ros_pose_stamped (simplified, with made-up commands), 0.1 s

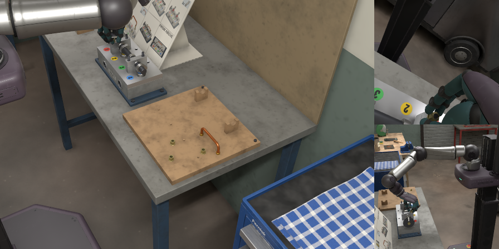R 502 175 117, -1 0 -100, -99 13 1, 10, tips 23 31 125, 24 53 126, 6 58 126, -10 40 66, -21 39 60. Base. Camera -12 -1066 971, 41 60 -69, 84 -53 3
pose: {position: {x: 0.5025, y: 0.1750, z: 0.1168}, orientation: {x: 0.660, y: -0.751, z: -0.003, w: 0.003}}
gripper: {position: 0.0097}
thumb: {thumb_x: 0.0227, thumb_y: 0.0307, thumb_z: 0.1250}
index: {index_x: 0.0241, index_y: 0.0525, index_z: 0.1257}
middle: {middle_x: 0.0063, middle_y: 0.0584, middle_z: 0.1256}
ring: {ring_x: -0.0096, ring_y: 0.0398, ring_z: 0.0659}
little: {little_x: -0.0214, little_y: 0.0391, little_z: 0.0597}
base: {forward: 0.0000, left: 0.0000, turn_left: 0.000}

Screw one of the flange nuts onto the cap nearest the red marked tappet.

pose: {position: {x: 0.5023, y: 0.1776, z: 0.1172}, orientation: {x: 0.657, y: -0.754, z: 0.001, w: 0.000}}
gripper: {position: 0.0003}
thumb: {thumb_x: 0.0157, thumb_y: 0.0427, thumb_z: 0.1220}
index: {index_x: 0.0233, index_y: 0.0512, index_z: 0.1238}
middle: {middle_x: 0.0063, middle_y: 0.0532, middle_z: 0.1237}
ring: {ring_x: -0.0096, ring_y: 0.0398, ring_z: 0.0629}
little: {little_x: -0.0214, little_y: 0.0391, little_z: 0.0577}
